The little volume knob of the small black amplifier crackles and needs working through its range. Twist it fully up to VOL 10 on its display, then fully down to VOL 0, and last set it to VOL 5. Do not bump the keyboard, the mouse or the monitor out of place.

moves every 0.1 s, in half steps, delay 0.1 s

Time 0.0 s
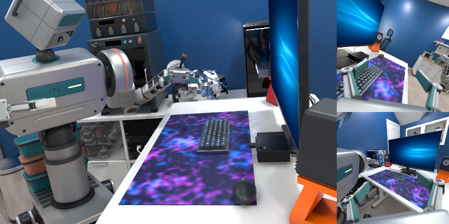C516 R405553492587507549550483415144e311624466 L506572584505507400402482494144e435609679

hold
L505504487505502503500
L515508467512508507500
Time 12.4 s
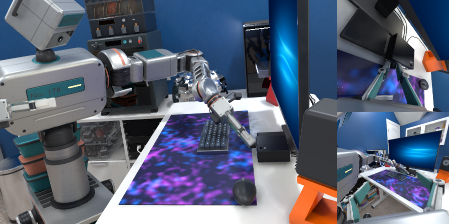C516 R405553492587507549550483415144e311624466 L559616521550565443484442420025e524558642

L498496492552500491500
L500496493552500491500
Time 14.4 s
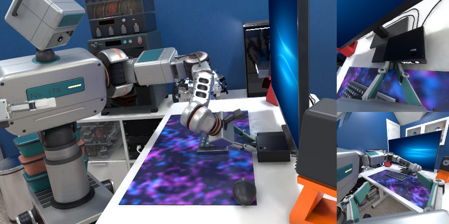C516 R405553492587507549550483415144e311623466 L558616516569558543486569429025e523552568

hold
hold
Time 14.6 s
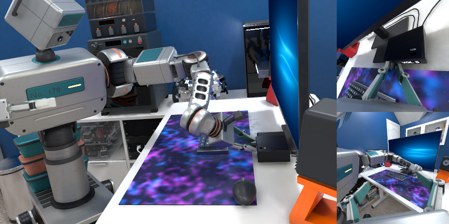C516 R405553492587507549550483415144e311623467 L558616516570557543486570430025e523552567

L500500500500500500491
hold
hold
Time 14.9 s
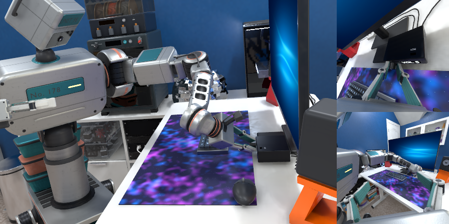C516 R405553492587507549550483415144e311623467 L558616516570557543486570430025e523552567

hold
hold
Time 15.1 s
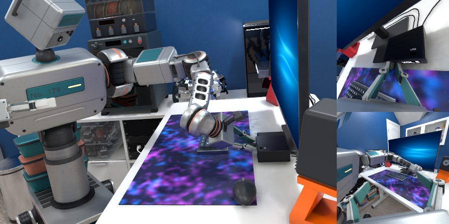C516 R405553492587507549550483415144e311623467 L558616516570557544486570430020e523552567

hold
L500500500492500502493
L502500501475500506504
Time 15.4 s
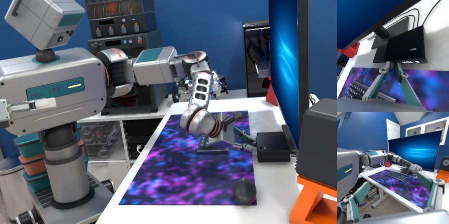C516 R405553492587507549550483415144e311623467 L558616516570557544486570430020e523552567

L501498503460500509500
L501498505452500511500
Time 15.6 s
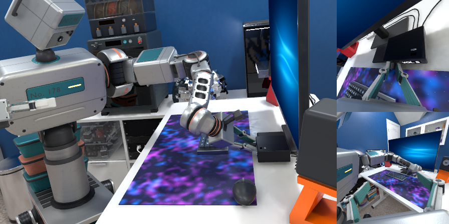C516 R405553492587507549550483415144e311623467 L558616516569559541486568428020e524552569

L501498505449500512500
L501498505449498512500
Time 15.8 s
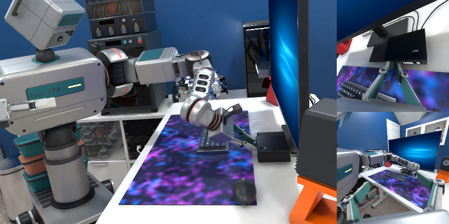C516 R405553492587507549550483415144e311623467 L558616516568566533483557419020e526552576

L500500507447498511500
L500500507447498511500
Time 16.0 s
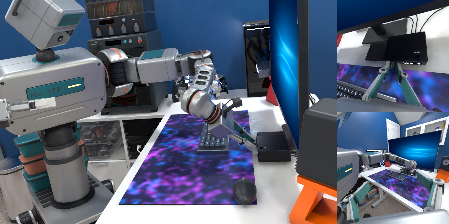C516 R405553492587507549550483415144e311623467 L558615517566572522482544412020e529553584

L502500508447498511500
L502500508449498512500
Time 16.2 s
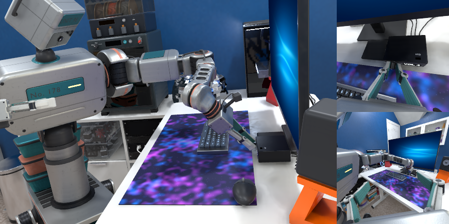C516 R405553492587507549550483415144e311624467 L558615517564576511481530407020e530554592

L502502508449498512500
L502502508449498512500
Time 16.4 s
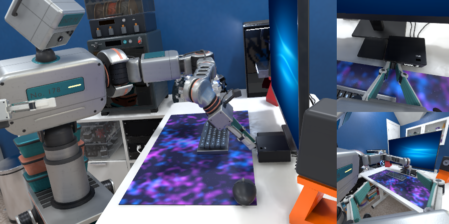C516 R405553492587507549550483415144e311623467 L558615518561579500480516403020e531556601

L502502508449500512500
L502504508449500512500
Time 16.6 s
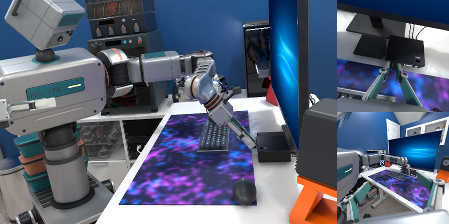C516 R405553492587507549550483415144e311623467 L558615518559580489480501402020e531557609

L501504510449500512500
L501504510449498512500
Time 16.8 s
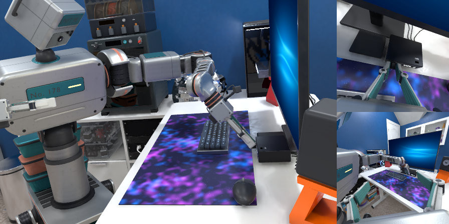C516 R405553492587507549550483415144e311623467 L558615519556579477480486403020e530558618

L501506510451498513500
L501506510451498513500
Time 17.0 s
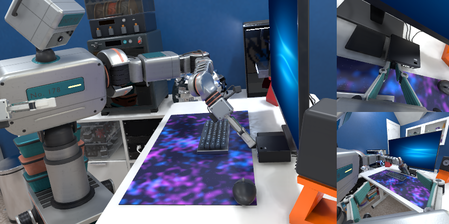C516 R405553492587507549550483415144e311623467 L558615520554576465480471406020e529558626

L502506508451498513500
L504506509449498512500
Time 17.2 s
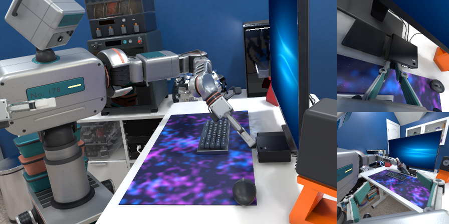C516 R405553492587507549550483415144e311623466 L559615520552572454481458411020e527558634

L504508509449498512500
L504508509449498512500
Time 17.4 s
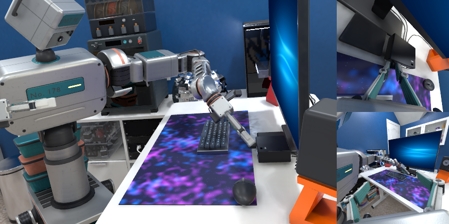C516 R405553492587507549550483415144e311623466 L559616521550567445483445418020e524558640

L502506508457500510500
L499506506
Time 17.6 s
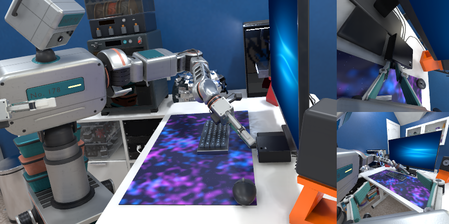C516 R405553492587507549550483415144e311623466 L559616521548559436485433427020e522558645

L500504504488500505500
hold
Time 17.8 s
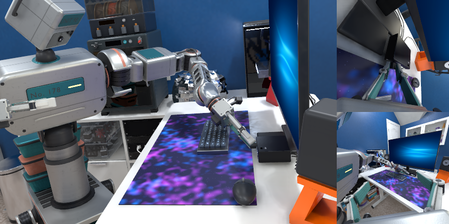C516 R405553492587507549550483415144e311623466 L559616522547553430486426434020e521557648

hold
hold
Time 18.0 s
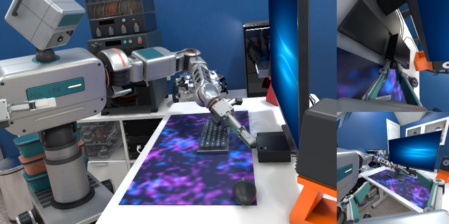C516 R406553492587507549550483415144e311623466 L559616522547553429486425436020e520557649

L500502500515498497500
L499500497531498495500
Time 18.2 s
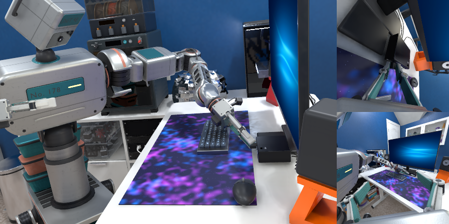C516 R406553492587507549550483415144e311623466 L559616522547553429486425436020e520557649

L498498496546498492500
L499498495550500490500
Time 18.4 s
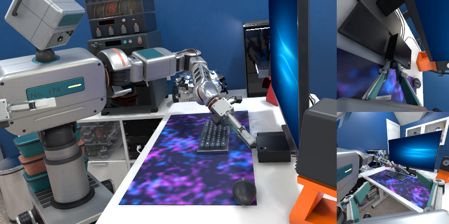C516 R405553492587507549550483415144e311623467 L559616521548558434486431429020e521557647

L499500495551502488500
L499500495551502488500
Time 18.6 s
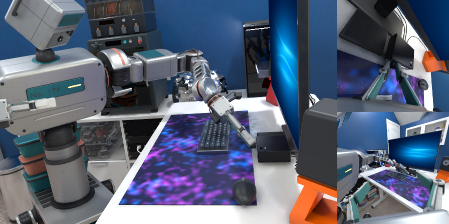C516 R405553492587507549550483415144e311623467 L559616521550566443485442420020e523558643

L500500493551502488500e529500415
L500500493552500491500
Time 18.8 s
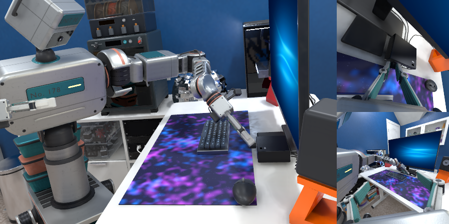C516 R405553492587507549550483415144e311623467 L559615521552571453483455413020e526559637

L500502493552500491500
L501502491553500489500
